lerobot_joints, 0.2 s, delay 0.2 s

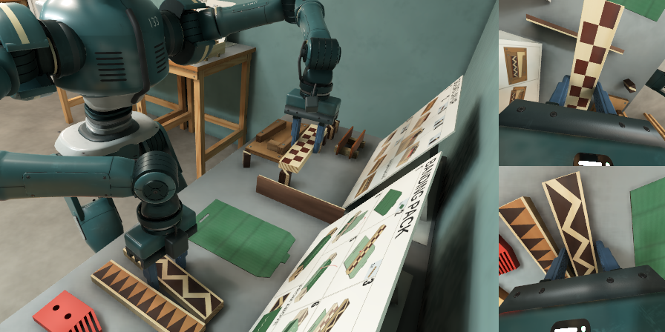R joints 77 43 -87 96 -101 84 -130, 479 -199 13, 0 0 -100, -5 100 0, 52. L joints 113 38 -117 93 -72 78 -27, 497 196 134, 0 0 -100, -97 -24 0, 43. Torso joints 384. Base. Camera 824 -413 500, -53 65 -54, 75 66 6
{"right_j1.pos": 76.5, "right_j2.pos": 43.1, "right_j3.pos": -87.4, "right_j4.pos": 95.9, "right_j5.pos": -100.6, "right_j6.pos": 84.4, "right_j7.pos": -129.7, "right_grip.pos": 47, "left_j1.pos": 112.9, "left_j2.pos": 37.8, "left_j3.pos": -116.5, "left_j4.pos": 92.9, "left_j5.pos": -72.4, "left_j6.pos": 77.7, "left_j7.pos": -27.3, "left_grip.pos": 39, "t1.pos": 383.6, "forward.pos": 0.0, "left.pos": 0.0, "turn_left.pos": 0.0}

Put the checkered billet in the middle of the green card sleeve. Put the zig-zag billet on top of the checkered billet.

{"right_j1.pos": 76.5, "right_j2.pos": 43.2, "right_j3.pos": -87.4, "right_j4.pos": 96.1, "right_j5.pos": -100.6, "right_j6.pos": 84.4, "right_j7.pos": -129.6, "right_grip.pos": 31, "left_j1.pos": 113.0, "left_j2.pos": 37.8, "left_j3.pos": -116.5, "left_j4.pos": 92.9, "left_j5.pos": -72.3, "left_j6.pos": 77.7, "left_j7.pos": -27.3, "left_grip.pos": 32, "t1.pos": 383.7, "forward.pos": 0.0, "left.pos": 0.0, "turn_left.pos": 0.0}
